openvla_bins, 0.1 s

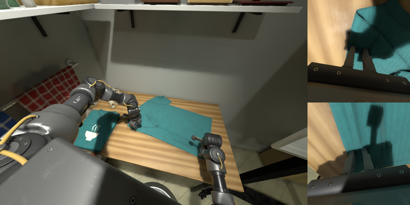R 324 352 716, 0 69 72, 39 -66 64, 20. L -142 203 861, 0 70 72, 40 -65 64, 20. Base. Head 23 46. Camera 776, 0 -70 -72

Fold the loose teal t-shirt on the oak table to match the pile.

126 132 124 128 128 128 46 125 132 124 128 128 128 47 128 128 128 128 128
